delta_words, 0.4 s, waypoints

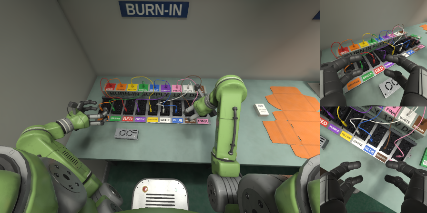R 166 527 334, -17 94 29, 86 0 51, 50, tips 19 -33 132, 18 33 132, -18 33 132, -18 -33 132. L -280 509 343, 49 42 77, 84 1 -54, 48, tips 19 32 132, 18 -32 132, -18 -32 132, -18 32 132. Base. Camera 720, 0 82 57, 100 0 0

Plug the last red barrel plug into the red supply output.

R left 1 up 1 tipaway 0 close 1t500500500i500500499m500500500r500499500 L right 2 down 4 near 3 cw 1 open 1t500500500i500499500m500499500r500501500 B500500500
